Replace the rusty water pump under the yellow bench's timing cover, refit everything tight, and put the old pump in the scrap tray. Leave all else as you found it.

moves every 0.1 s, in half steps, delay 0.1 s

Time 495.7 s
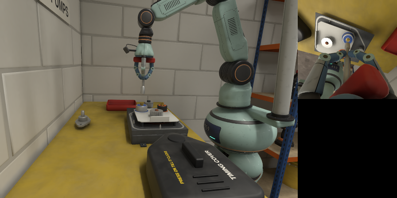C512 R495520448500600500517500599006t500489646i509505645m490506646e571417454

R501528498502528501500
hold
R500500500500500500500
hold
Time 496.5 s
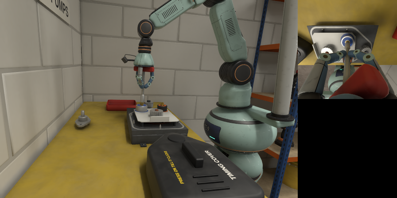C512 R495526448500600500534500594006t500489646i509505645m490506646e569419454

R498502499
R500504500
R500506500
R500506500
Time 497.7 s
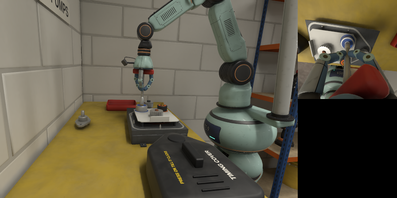C512 R495528448500600500498500600006t500489646i509505645m490506646e568419454

R502500501500382500500
R501500503500382500500
R501500503502382501500
R499500502502384501500
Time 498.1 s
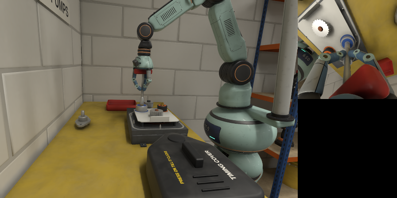C512 R495528448500600500421500562006t500489646i509505645m490505646e568419454

R499500502502380501500
R499500502500382500500
R499498502502382501500
R499498502502382501500
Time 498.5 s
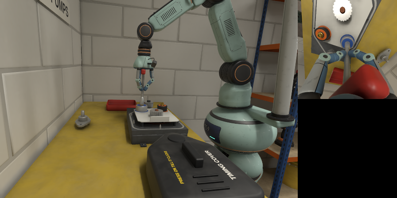C512 R495528448500600499403500477006t500489646i509505646m490505645e568419454

R499498502502380501500
R499500502502380501500
R499500502502382501500
R499498502502382501500
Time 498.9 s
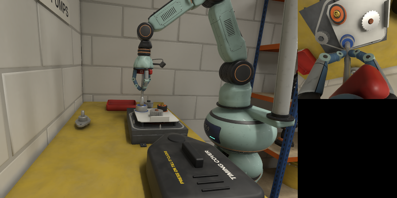C512 R495528448501600500458500409006t500489646i509505646m490506646e568419454

R499498502502382501500
R497498501502382501500
R498500499502382501500
R500500500501384503500
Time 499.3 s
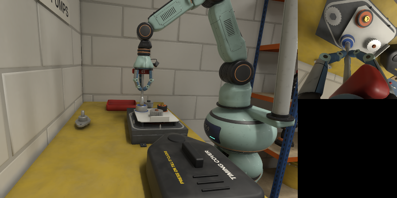C512 R495528448501600500545500411006t500489646i509505646m490506646e568419454

R500498500499382502500
R498498499500382500500
R498498499502394501500
R500492500501450503500
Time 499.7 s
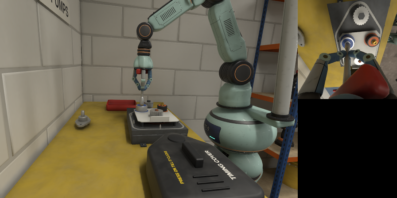C512 R495528448501600500597499475006t500489646i509505646m490506646e568419454

R500486500499508502500
R500482500500526500500i480489486m520486485
R500484500500528500500
R500492500500558500500
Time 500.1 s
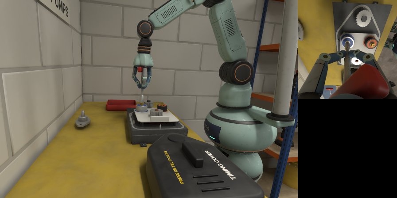C512 R495525448500600500594500465006t500489646i509505646m490506646e569418454

R500496500500594500500
R500498500500610500500
R500500500500612500500
R500500500498612499500
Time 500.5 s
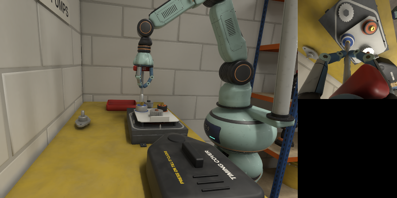C512 R495525448500600500542500409006t500489646i509505646m490506646e569418454

R500500500498612499500
R502498501500612500500
R502498501500614500500
R500498500498614499500
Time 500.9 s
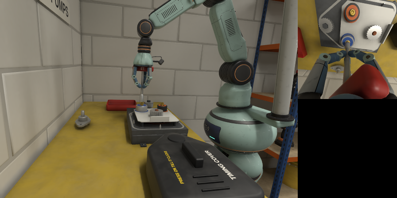C512 R495525448500600500459500409006t500489646i509505646m490506646e570418454

R500500500498614499500
R500500500500612500500
R500500500500614500500
R500498500498614499500
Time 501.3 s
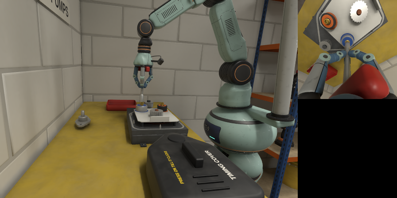C512 R495525448500600500404500472006t500489646i509505646m490506646e569418454

R500498500498614499500
R500498500500612500500
R501500498500614500500
R503500499500612500500
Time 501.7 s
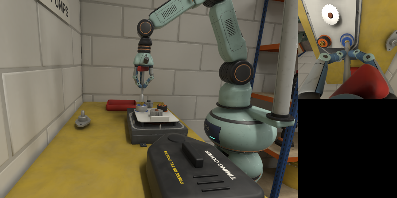C512 R495525448500600500417500556006t500489646i509505646m490506646e569418454

R502498501498612499500
R500498500498614499500
R500500500500612500500
R500500500500612500500
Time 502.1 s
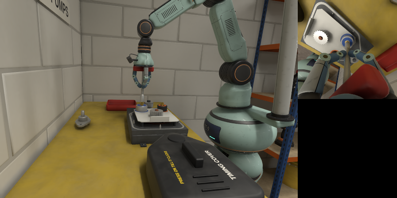C512 R495525448500600500487500599006t500489646i509505646m490506646e569418454

R500498500500614500500
R500498500500614500500
R500498500500606500500
R500498500500566500500
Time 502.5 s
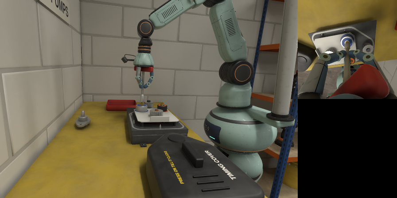C512 R495525448500600500565500576006t500489646i509505646m490506646e569418454

R500498500500524500500
hold
hold
R499502497
R501504496t499517490i481489486m521487484
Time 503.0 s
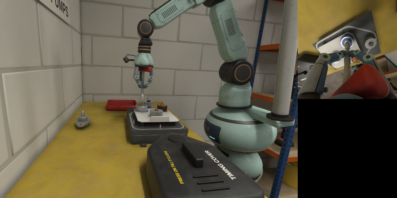C512 R495525448500600500573500568006t500489646i509505646m490506646e569418454

hold
R500502500
R500504500
R500506500
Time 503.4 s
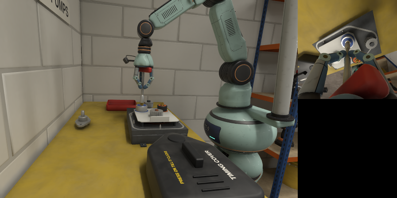C512 R495526448500600500573500568006t500489646i509505646m490506646e569419454

R500506500
R500508500
hold
hold
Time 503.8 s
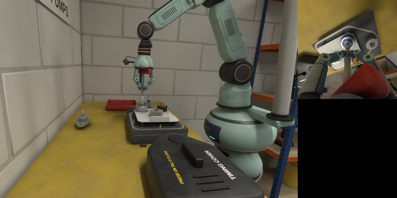C512 R495528448500600500573500569006t500489646i509505646m490506646e568419453

hold
R500500500500454500500
R500500500500408500500
R500500500500392500500
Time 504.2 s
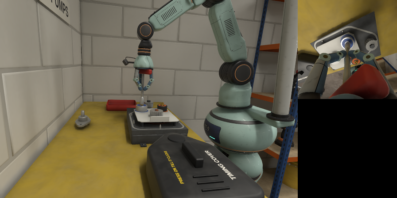C512 R495528448500600500554500584006t500489646i509505646m490506646e568419453

R500500500500392500500
R500500500500392500500
R500500500502390501500
R500500500502390501500
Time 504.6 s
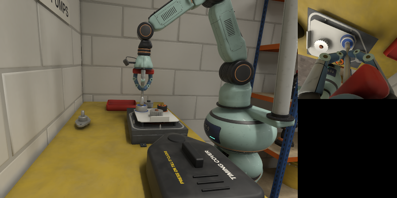C512 R495528448500600500476500597006t500489646i509505645m490506646e568419453

R500498500500390500500
R500498500500390500500
R499498502500392500500
R500498500502390501500
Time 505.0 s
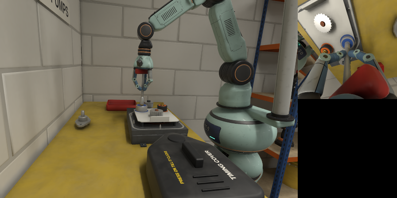C512 R495528448500600500412500547006t500489646i509505645m490505646e568419454

R500498500502390501500
R499498502502390501500
R499500502500390500500
R499498502501392498500
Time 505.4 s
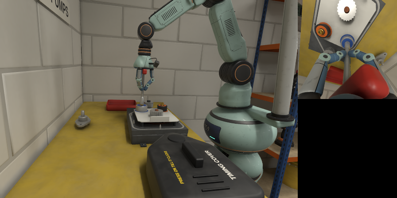C512 R495528448500600500406500466006t500489646i509505645m490505646e568419454

R499498502502392501500
R498500499502390501500
R500498500502390501500
R497498501500392500500
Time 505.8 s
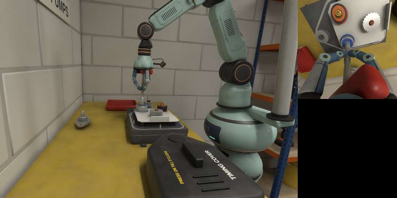C512 R495528448500600500461501408006t500489646i509505646m490505646e568419454

R497500501500390500500
R500498500502388501500
R500498500502390501500
R498500499500392500500
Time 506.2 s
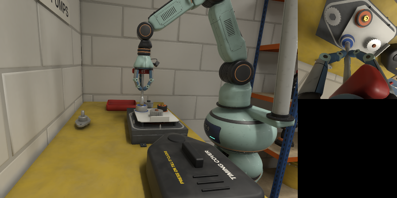C512 R495528448500600501542501409006t500489646i509505646m490506646e568419453

R498498499500390500500
R500498500499392502500
R500498500499402502500
R500492500500456500500
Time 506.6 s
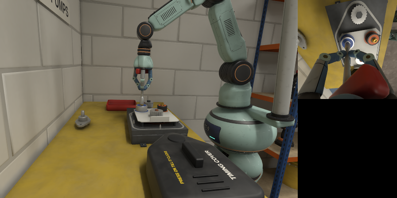C512 R495528448500600500595500469006t500489646i509505646m490506646e568419454

R498486499500510500500
R500484500500526500500
R500486500499528502500
R501490498499558502500
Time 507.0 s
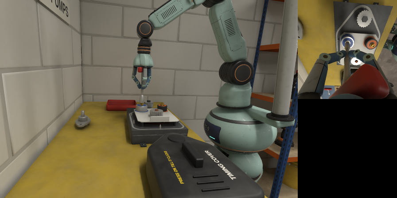C512 R495525448500600500595500468006t500489646i509505646m490506646e569418454

R501496498500594500500
R500500500500608500500
R500500500500612500500
R500498500500612500500
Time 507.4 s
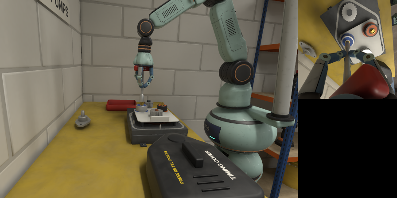C512 R495525448500600500552501415006t500489646i509505646m490506646e570418454

R500498500500614500500
R500500500500614500500
R500500500498614499500
R500498500497614501500
